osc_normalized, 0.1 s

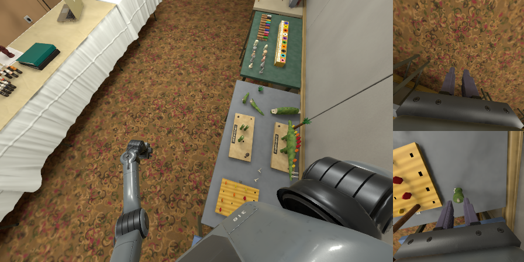R -251 -281 112, 0 0 -100, -83 -57 0, 26. L 531 133 108, 1 -1 -100, 86 -50 1, 20. Base. Camera 206 -31 994, 30 -20 -93, -56 -83 0

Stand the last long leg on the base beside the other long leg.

[0.000, 0.001, -0.013, 0.000, 0.000, 0.000, 0.45, 0.000, 0.000, 0.000, 0.000, 0.000, 0.000, 0.58, 0.000, 0.000, 0.000]
